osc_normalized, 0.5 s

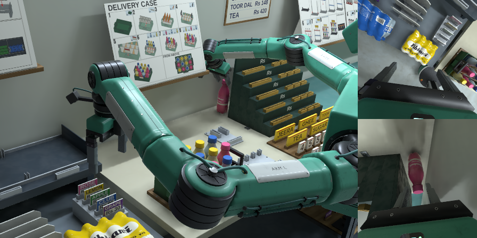R 717 -633 155, -14 -58 -80, 97 -23 0, 46. L 601 420 309, 0 0 -100, 0 -100 0, 110. Base. Camera 30 1241 901, 39 -81 -43, -89 -46 7

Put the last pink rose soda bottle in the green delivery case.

[-0.013, -0.041, -0.062, 0.001, 0.000, -0.005, 1.00, 0.000, 0.000, 0.000, 0.000, 0.000, 0.000, -1.00, 0.000, 0.000, 0.000]
